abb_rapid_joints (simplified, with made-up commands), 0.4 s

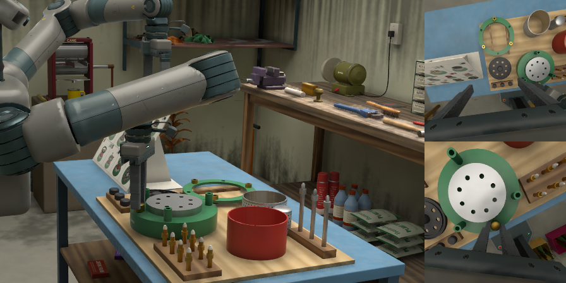R joints 110 13 -106 125 -80 70 -36, 415 5 87, 0 -1 -100, -60 -80 0, 27. L joints 131 44 -107 101 -60 97 -125, 546 261 325, 0 0 -100, 0 -100 0, 128. Torso joints 625. Base. Camera -115 -1632 646, 40 89 -22, 92 -40 4
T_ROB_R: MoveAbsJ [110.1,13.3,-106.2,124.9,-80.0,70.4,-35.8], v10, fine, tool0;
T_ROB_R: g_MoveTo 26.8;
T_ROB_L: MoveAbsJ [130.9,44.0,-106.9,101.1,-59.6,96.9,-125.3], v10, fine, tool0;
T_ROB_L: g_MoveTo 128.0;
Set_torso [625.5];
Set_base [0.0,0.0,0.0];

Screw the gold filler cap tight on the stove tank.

T_ROB_R: MoveAbsJ [108.0,14.1,-104.2,125.3,-81.1,72.7,-66.9], v30, fine, tool0;
T_ROB_R: g_MoveTo 41.8;
T_ROB_L: MoveAbsJ [130.8,44.1,-106.9,101.2,-59.7,96.8,-125.3], v10, fine, tool0;
